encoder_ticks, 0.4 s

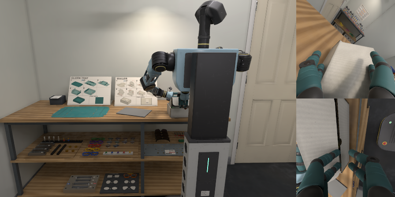R joints 101 -1 -126 114 60 -66 -54, 371 25 114, 43 0 -90, -90 -1 -43, 18, tips 19 -20 132, 19 14 132, -19 14 131, -19 -19 132. L joints 52 19 -68 43 137 -67 30, 537 1 116, -9 -95 -31, -73 -15 67, 112, tips 18 66 131, 19 -66 131, -19 -64 132, -19 68 130. Torso joints 793. Base. Camera -988 345 514, 97 -4 -25, -4 -100 1
3197,2042,620,3350,2727,1299,1432,18,19,-20,132,19,14,132,-19,14,131,-19,-19,132,2641,2259,1273,2541,3609,1280,2386,112,18,66,131,19,-66,131,-19,-64,132,-19,68,130,793,0,0,2048

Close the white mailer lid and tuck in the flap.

3177,1976,557,3329,2568,1218,1557,0,19,-2,125,19,-7,121,-19,-7,121,-19,6,121,2633,2259,1275,2544,3612,1284,2384,112,18,66,131,19,-66,131,-19,-63,133,-19,63,132,793,0,0,2048
